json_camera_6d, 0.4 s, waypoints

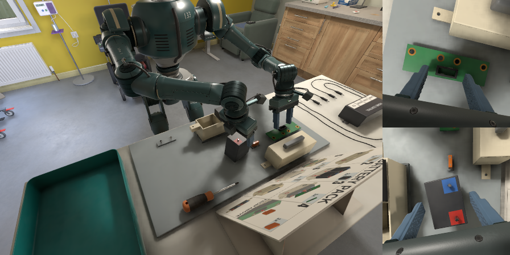R 171 29 615, 30 52 80, 62 53 -58, 78. L 387 -17 741, 18 88 44, -89 33 -30, 60. Base. Camera 571, -3 -71 -70
{"right": {"position": [0.171, 0.029, 0.615], "rotation": [0.727, -0.666, 0.168, 0.619, 0.530, -0.579], "gripper": 0.078}, "left": {"position": [0.387, -0.017, 0.741], "rotation": [0.410, 0.341, -0.846, -0.894, 0.334, -0.298], "gripper": 0.060}, "base": [0.000, 0.000, 0.000]}

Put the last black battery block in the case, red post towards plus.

{"right": {"position": [0.175, 0.037, 0.626], "rotation": [0.729, -0.663, 0.170, 0.616, 0.527, -0.585], "gripper": 0.078}, "left": {"position": [0.390, -0.009, 0.747], "rotation": [0.409, 0.339, -0.847, -0.894, 0.334, -0.298], "gripper": 0.060}, "base": [0.000, 0.001, 0.000]}
